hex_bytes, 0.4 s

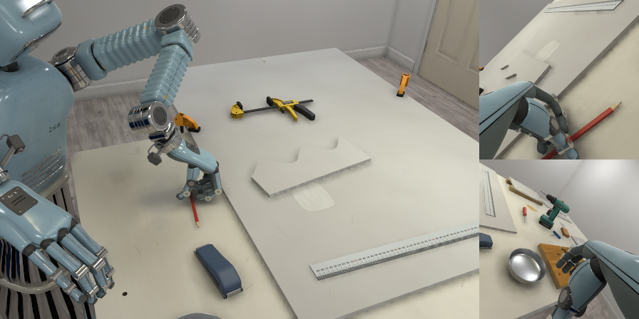R -246 540 480, 0 100 0, 89 0 -45, 108, tips 16 23 126, 25 155 127, 7 155 127, -11 156 122, -28 156 103. L -83 723 886, -27 96 -6, -93 -28 -23, 19, tips 21 -43 128, 23 -87 121, 5 -69 100, -10 -66 104, -30 -109 125. Camera 1590, 1 57 82, 100 -2 0

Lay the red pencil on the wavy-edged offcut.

8028018008008007FF00080080080080080080080080080080080080080080080080482478A7FD80D802D2C8008008008008008008008008008007FE7E1800800800
